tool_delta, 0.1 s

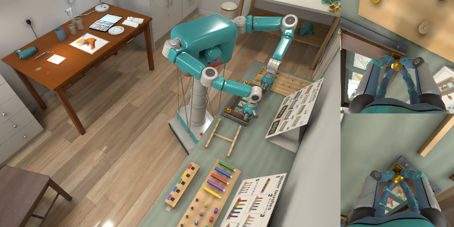R 460 1192 953, -1 100 0, -78 0 62, 19, tips 0 -16 123, 17 0 123, 0 16 123, -15 0 123. L 642 1193 1218, 0 100 0, 82 0 58, 18, tips 0 16 123, 16 0 123, 0 -16 122, -15 0 123. Base. Camera 1246, -3 77 64, 100 4 0

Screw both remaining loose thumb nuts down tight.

R500500500501500551485t500508496i487500494m500487494r510500495 L500500499500500551485t500491496i487500494m500511495r511500495 B500500500
